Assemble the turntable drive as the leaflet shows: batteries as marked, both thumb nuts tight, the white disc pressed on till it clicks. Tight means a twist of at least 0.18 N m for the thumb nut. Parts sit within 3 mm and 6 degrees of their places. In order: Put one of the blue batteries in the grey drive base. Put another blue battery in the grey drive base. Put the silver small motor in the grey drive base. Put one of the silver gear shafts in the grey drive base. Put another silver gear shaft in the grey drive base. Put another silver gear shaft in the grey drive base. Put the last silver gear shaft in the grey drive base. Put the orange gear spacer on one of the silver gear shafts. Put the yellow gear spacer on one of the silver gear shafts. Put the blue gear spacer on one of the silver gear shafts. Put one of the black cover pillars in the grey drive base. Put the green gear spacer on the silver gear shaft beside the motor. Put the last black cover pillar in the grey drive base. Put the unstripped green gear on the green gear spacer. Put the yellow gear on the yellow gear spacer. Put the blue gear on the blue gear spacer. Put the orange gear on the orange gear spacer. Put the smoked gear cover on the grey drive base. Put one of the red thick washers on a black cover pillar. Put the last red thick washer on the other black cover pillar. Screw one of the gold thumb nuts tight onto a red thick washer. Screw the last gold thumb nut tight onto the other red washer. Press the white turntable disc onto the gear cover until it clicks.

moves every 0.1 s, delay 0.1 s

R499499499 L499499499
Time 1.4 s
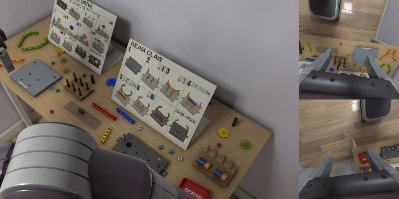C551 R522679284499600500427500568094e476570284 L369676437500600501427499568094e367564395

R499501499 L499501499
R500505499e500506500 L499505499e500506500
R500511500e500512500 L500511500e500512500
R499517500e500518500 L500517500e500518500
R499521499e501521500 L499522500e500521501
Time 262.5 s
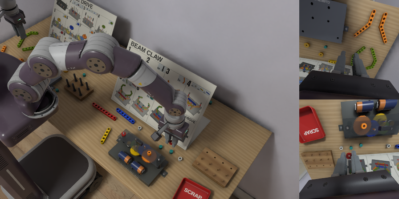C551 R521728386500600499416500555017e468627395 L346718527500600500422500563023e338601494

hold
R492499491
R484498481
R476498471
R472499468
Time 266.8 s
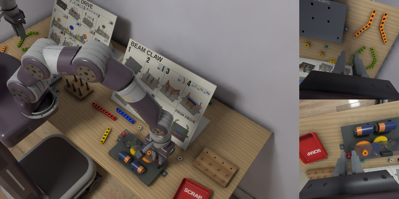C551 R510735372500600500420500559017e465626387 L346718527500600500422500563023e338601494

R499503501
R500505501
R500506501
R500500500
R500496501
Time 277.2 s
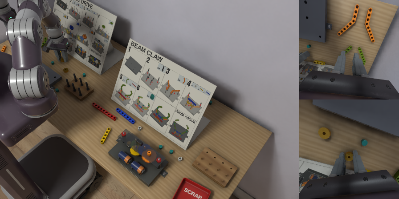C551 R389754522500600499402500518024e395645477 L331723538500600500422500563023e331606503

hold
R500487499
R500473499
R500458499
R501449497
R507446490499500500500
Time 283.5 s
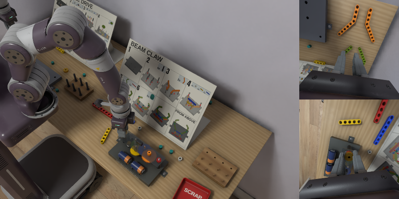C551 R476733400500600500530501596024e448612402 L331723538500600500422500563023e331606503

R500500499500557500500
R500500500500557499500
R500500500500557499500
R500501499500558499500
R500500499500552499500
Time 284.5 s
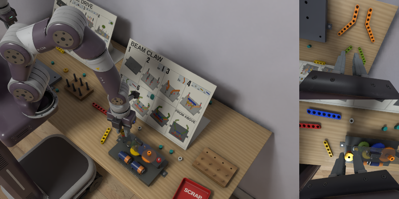C551 R476733400499600499591500458024e448612402 L331723538500600500422500563023e331606503

R500500499500518499500
R500501499500519500500
R500501499500519500500
R500500499500519500500
R500500499500519500500
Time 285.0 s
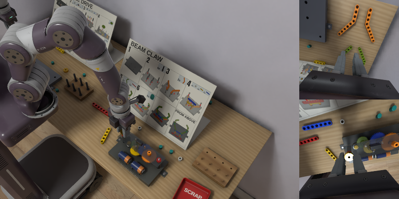C551 R476733400500600500571500430024e448612402 L331723538500600500422500563023e331606503

R500501499500519500500
R500501499500521500500
R500500499500527500500
R500500499500529500500
R500500499500519500500
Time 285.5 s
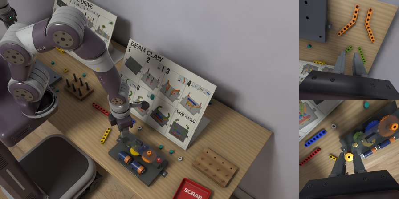C551 R476733400499600500538500408024e448612402 L331723538500600500422500563023e331606503

hold
hold
R500500499500500500515
R500500499500500500508
hold
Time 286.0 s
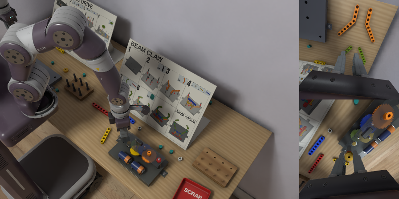C551 R476733400499600500522500402024e448612402 L331723538500600500422500563023e331606503

hold
hold
R499500500500494500500
R499500500500486500500
R500500500500476500500
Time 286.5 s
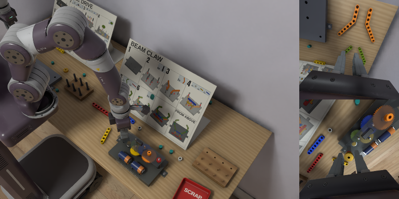C551 R476733399499600500527500404032e448612402 L331723538500600500422500563023e331606503

R500500500500468500500
R500500500500458500500
R499499500500449500500
R499499500500445500500
R500499500501443500500
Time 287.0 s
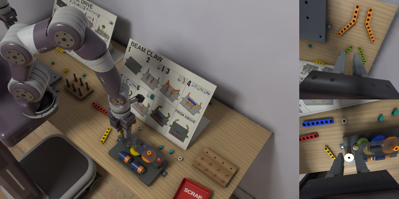C551 R476733400500600499585500447032e449612402 L331723538500600500422500563023e331606503

R500500499501443500500
R500500499500443500500
R499499500500443500500
R499499500500443500500
R499499500500443500500
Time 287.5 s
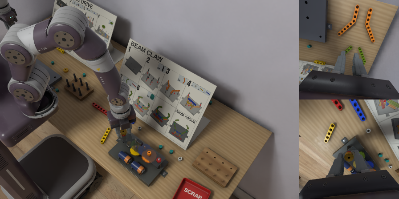C551 R476733400500600500588500547032e449612402 L331723538500600500422500563023e331606503

R499500500500444501500
R500500499500444501500
R500499499500443500500
R500499500500443500500
R499499500500443500500
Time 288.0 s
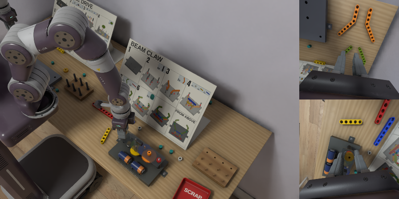C551 R476733400499600500505500600032e449612402 L331723538500600500422500563023e331606503

R499500500500443501500
R499500499500443501500
R500500499500444500500
R500499499500443500500
R499499500500443500500
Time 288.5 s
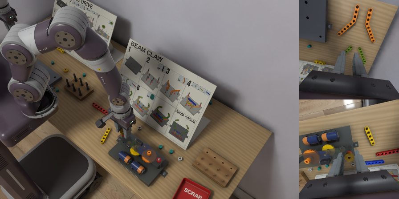C551 R476733400499600499416499555032e449612402 L331723538500600500422500563023e331606503

R499499500500443500500
R500500500500443500500
R500500499500443500500
R500499499500443500500
R500499500500443500500
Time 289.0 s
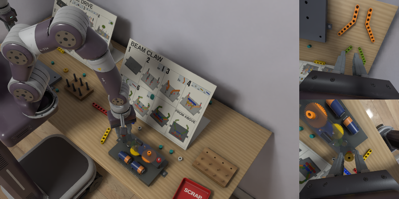C551 R476734399499600499410499456032e450612402 L331723538500600500422500563023e331606503

R499499500500448500500
R499500500500456500500
R500499499500472500500
R500499500500488500500
hold
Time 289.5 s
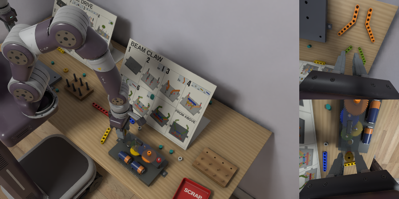C551 R476733400500600499465499406032e450611402 L331723538500600500422500563023e331606503

R499500500500500500468
hold
hold
hold
hold
R500499499500514500500
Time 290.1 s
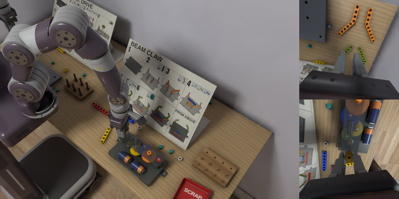C551 R476733400500600499465499406025e450611402 L331723538500600500422500563023e331606503

R500499499500533500500
R500499499500547500500
R500499499500554500500
R500499500500556499500
R500499500500556499500
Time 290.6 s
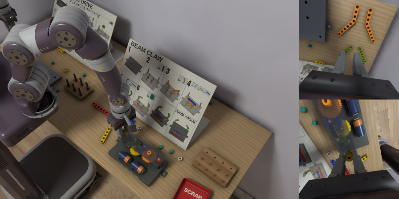C551 R476733400499600499417499444025e450612402 L331723538500600500422500563023e331606503

R500499500500557500500
R500499499500557500500
R500499499500557500500
R500499500500557500500
R500499500500557499500
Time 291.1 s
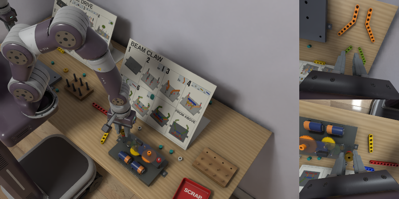C551 R476733400499600499409499542025e450612402 L331723538500600500422500563023e331606503

R500499500500557499500
R500499500500557500500
R500499500500558500500
R500499500500557500500
R500499500500557500500
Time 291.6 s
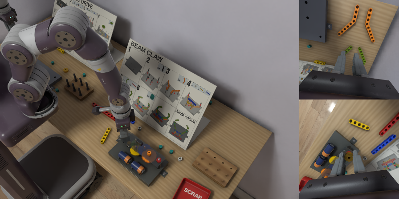C551 R476734400499600500491500600025e450612402 L331723538500600500422500563023e331606503

R500499500500557500500
R500499500499558499500
R500499499499556499500
R500499500500557500500
R500499500500558500500
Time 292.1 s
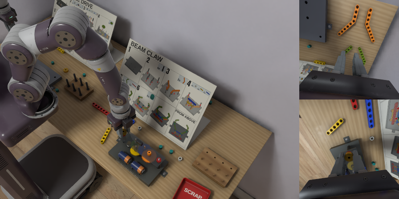C551 R476734400500600500581501559025e450612402 L331723538500600500422500563023e331606503

R500499500500557499500
R500499500500557499500
R500499500500557499500
R500499499500557499500
R500499499500557499500
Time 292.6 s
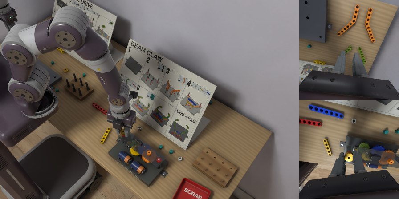C551 R476734400499600500591500459025e450612402 L331723538500600500422500563023e331606503

R500499499500554500500
R500499500500550500500e496501501 Le500500501
R500499500499535500500
hold
R500499499500503499500
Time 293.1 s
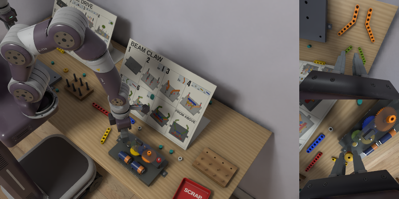C551 R476734400499600500525500403025e449612402 L331723538500600500422500563023e331606504

hold
hold
R500499499500500500515
R500499499500500500508
R499499500
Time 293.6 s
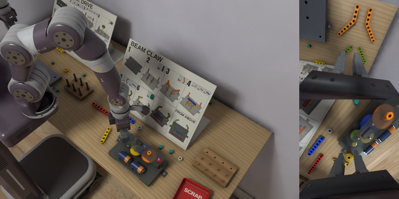C551 R476734400500600500522500403040e448612402 L331723538500600500422500563023e331606504

hold
hold
R499500500500494500500
R500500499500486500500
R500500499500477500500
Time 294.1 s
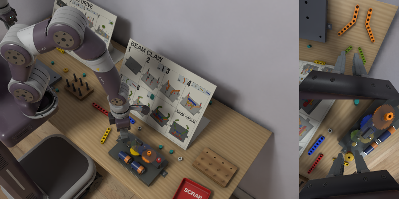C551 R476733400500600500525500403033e448612402 L331723538500600500422500563023e331606504

R500500500500468500500
R499500500500458500500
R499499500500449500500
R499499499500444500500
R500499500500443500500
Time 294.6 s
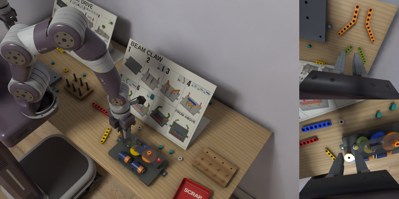C551 R476734400500600500579500438033e449612402 L331723538500600500422500563023e331606504

R500499500500443500500
R500499500500443500500
R499500499500443500500
R499500499500443500500
R499500500500443500500
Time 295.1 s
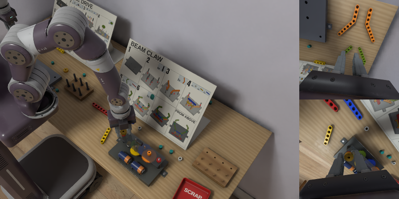C551 R476734400500600500593500537033e449612402 L331723538500600500422500563023e331606504

R500499500500443500500
R500499500499442500500
R500499500499443500500
R499499500500444501500
R499499499500443501500
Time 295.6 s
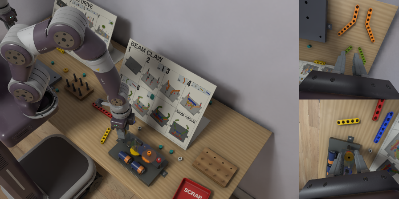C551 R476734400500600500515500599033e449612402 L331723538500600500422500563023e331606504

R500500499500443500500
R500500500500442500500
R499500500500442500500
R499499500500443500500
R499499499500444500500
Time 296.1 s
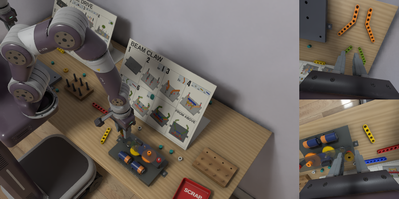C551 R476734400499600500422499562033e449612402 L331723538500600500422500563023e331606504

R500499499500443500500
R500500499500443500500
R500500500500443500500
R499499500500443500500
R499499500500444500500
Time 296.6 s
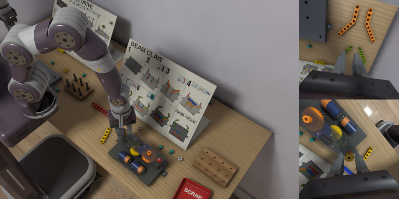C551 R476734400499600500407499464033e449612402 L331723538500600500422500563023e331606504

R500499500500448499500
R500500499500457500500
R499500499500472500500
R500499500500488500500
R500499500
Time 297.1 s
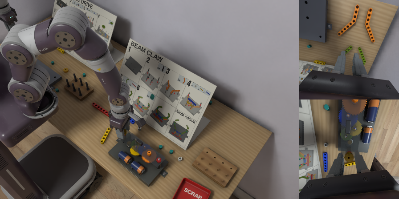C551 R476734400499600499463499407033e449612402 L331723538500600500422500563023e331606504

R500499500500500500467
hold
hold
hold
R499499500500501500500
R499499500500514499500
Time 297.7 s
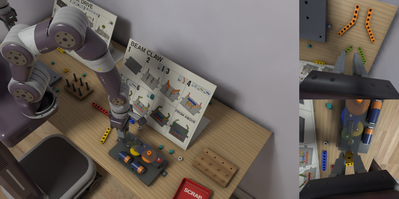C551 R476734400499600499465499406024e449612402 L331723538500600500422500563023e331606504

R499499500500533499500
R499499500500547500500
R499499500501554500500
R500499500501556500500
R500499500500558500500
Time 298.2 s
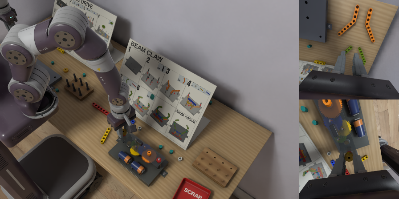C551 R476734400500600499418499443024e449612402 L331723538500600500422500563023e331606504

R500499500500558500500
R500499500500556500500
R500499500500557500500
R500499500500557500500
R500499500500557499500
